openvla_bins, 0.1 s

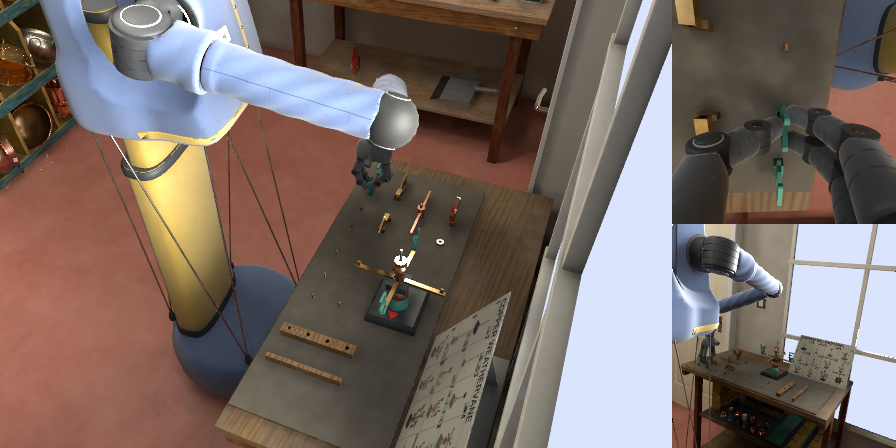R 110 -132 2013, -4 68 74, -92 -31 23, 0, tips 0 -11 175, 15 10 177, -15 10 177. Base. Camera 1413, -3 -70 -72

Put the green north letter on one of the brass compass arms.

128 125 125 128 128 128 0 128 128 128 128 128 128 128 128 128 128 128 128
